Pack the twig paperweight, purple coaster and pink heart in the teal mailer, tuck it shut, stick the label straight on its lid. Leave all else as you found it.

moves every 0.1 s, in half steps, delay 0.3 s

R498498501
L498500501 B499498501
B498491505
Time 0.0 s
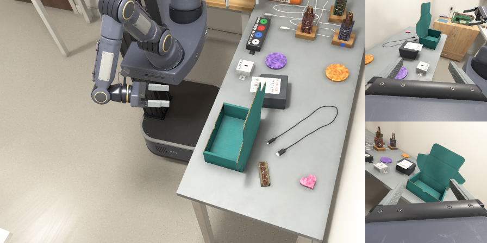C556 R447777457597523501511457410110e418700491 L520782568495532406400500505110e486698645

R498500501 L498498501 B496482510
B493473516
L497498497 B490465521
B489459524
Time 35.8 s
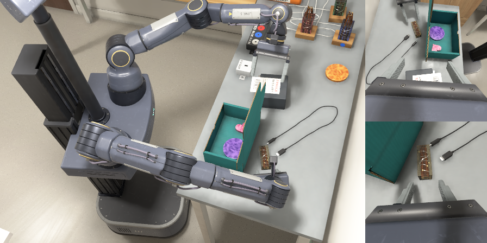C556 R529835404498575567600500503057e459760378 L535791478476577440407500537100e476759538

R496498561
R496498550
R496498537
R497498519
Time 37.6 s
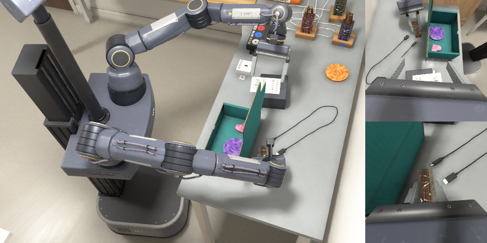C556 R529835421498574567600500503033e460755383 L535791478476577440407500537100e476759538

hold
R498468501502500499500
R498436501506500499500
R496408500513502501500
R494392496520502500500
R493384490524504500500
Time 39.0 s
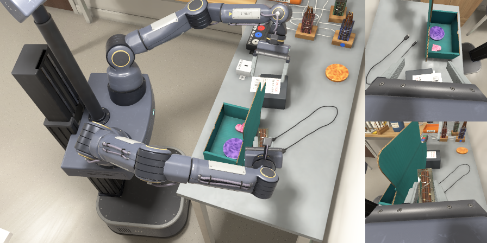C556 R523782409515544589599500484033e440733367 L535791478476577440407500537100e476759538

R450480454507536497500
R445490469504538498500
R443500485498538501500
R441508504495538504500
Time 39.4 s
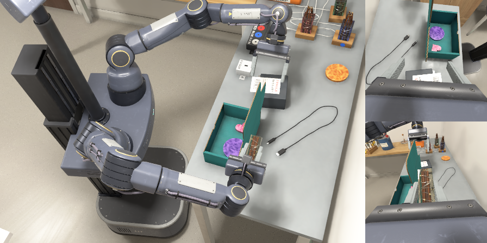C556 R515775398535535587593501462033e426724361 L535791477476577440407500537100e476759538

R440514522492536506500
R442522538489534509500
R447530554487532515500
R458542564484530518500
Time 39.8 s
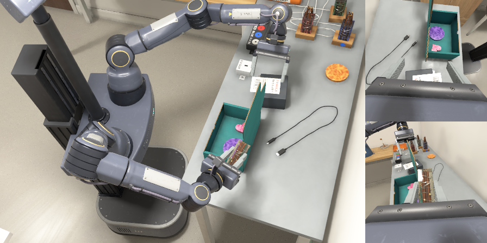C556 R501776397561538570575501434033e403708366 L535791477476577441407500537100e476759538

R468552573483526521500
R483562577482522523500
R499570579483518525500
R514578577483514527500e592536475
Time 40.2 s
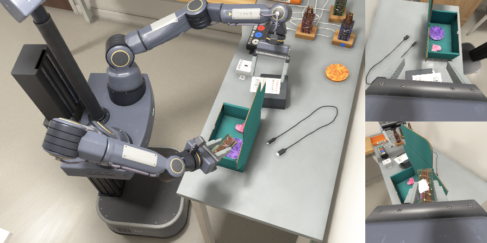C556 R493783408569551552560501420033e394702374 L535791478476577440407500537100e476759538

R525580572483510527500e614546485
R531572561484506524500
R529562551487502521500
R516536528494502511500
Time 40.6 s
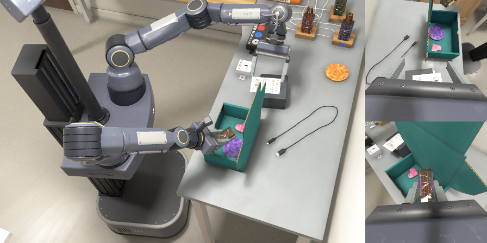C556 R495801426561571535549500413033e412707372 L535791477476577441407500537100e476759538

hold
R499498498500500500500
hold
hold
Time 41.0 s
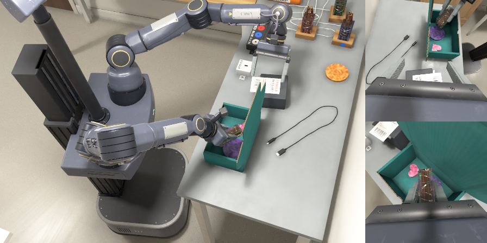C556 R500811433554579529548500412033e425713375 L535791478476577440407500537100e476759538

R506522504
R514548507e548534499
R517558508
R517556508
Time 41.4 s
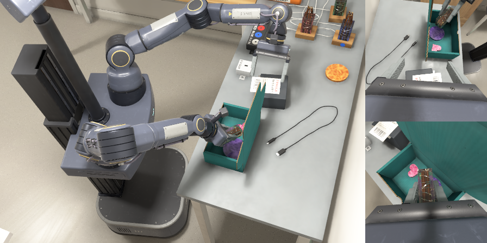C556 R500812434554579529548500412033e427714375 L535791478476577440407500537100e476759538

R513552510
R510546509
R509532505
R503524503
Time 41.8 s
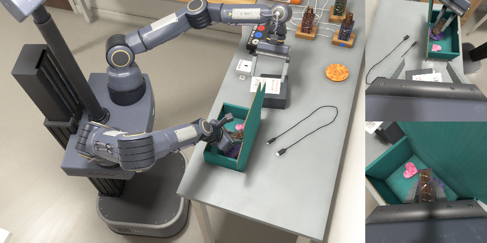C556 R504825436554579530548500412033e438726372 L535791478476577441407500537100e476759538

R501512502
hold
hold
R498498501500500500510
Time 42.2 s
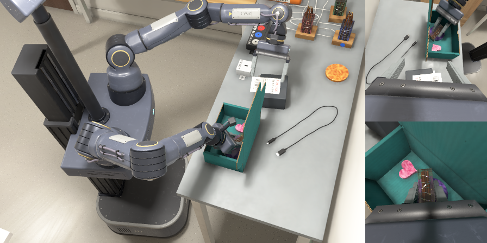C556 R506831436554579530548500412033e442732370 L535791478476577440407500537100e476759538

R498498501500500500509
hold
hold
hold
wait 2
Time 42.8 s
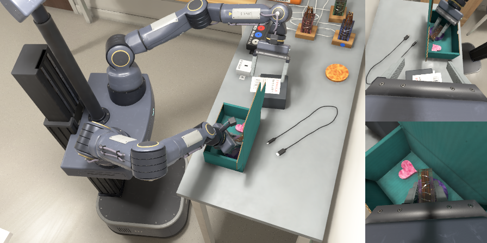C556 R506831437554579529548500412040e442732371 L535791478476577440407500537100e476759538

hold
R483458492
R472418486
R469414483498496501500e428408531
R475432483498490501500e439442509
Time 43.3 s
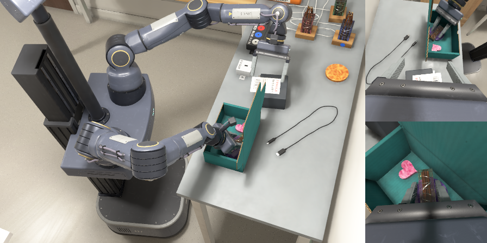C556 R506830436554579530548500412042e442732371 L535791478476577440407500537100e476759538

R479438483498486501500e444478472
R475442474497484503500e443510435
R470444461497478503500
R469438448497472503500
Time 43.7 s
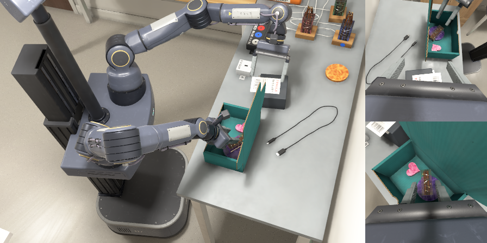C556 R500811432552579532553499415042e425714372 L535791478476577440407500537100e476759538

R470434437495470504500e434542419
R473432427495468504500e438546429
R481434421495466504500
R492440416496466506500
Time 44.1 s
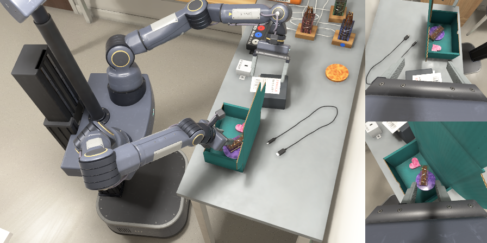C556 R494798421543582538568498426042e410721355 L535791478476577440407500537100e476759538

R514452413496466506500
R536472417493464505500
R549504437493466505500
R549528461495472504500
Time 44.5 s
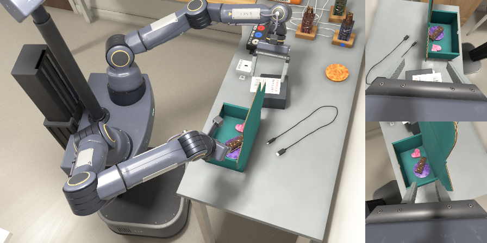C556 R492786406532584544582499443042e402727347 L535791478476577440407500537100e476759538

R530526483497486503500
hold
hold
hold
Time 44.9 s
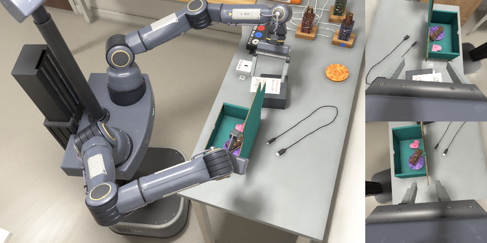C556 R501787394519586547593500463042e414739344 L535791477476577441407500537100e476759538

hold
hold
R499500503
hold
hold
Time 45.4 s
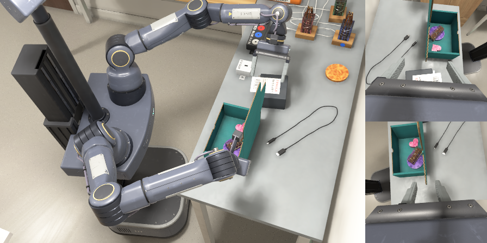C556 R502788393518587547593500463042e415740344 L535791477476577441407500537100e476759538

R499502503500500500483 L497500499500500500460
R500514511499500498500 L492512491499498498460
R504528518 L485524480499496498460
R504532520 L485528480
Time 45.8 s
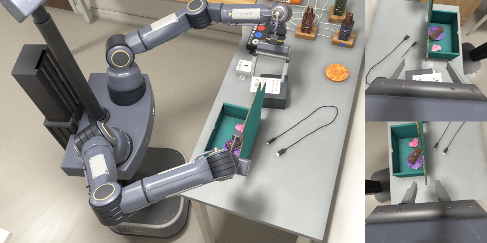C556 R502788394518587547593500463042e416740344 L535791477476577441407500537100e476759538

R506530519 L489528479498498501460
R505528517 L490526478500500500460
R504526514 L489522481500500500460
R500516509 L493514488
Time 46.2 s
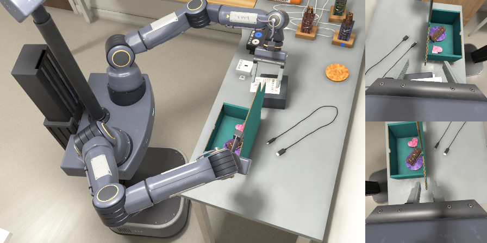C556 R503795397519587546593499463025e418743344 L533797473478577439406501535066e475762542

R498504505
hold
hold
hold
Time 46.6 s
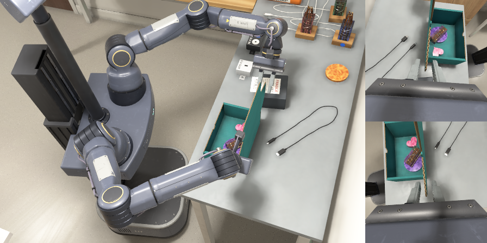C556 R504799399519587546593499463025e420744344 L532801470478577440406501535026e475764542

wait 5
R497498499500500500475 L498498501500500500474
hold
R498498501
hold
hold
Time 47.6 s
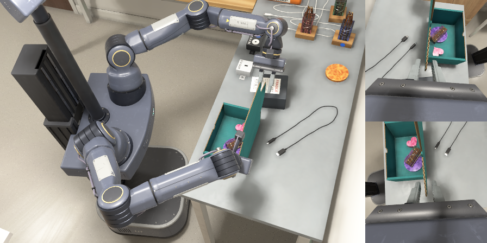C556 R504798399519587546593500463025e420744344 L532800470478577440406501535026e475764542

hold
hold
hold
hold
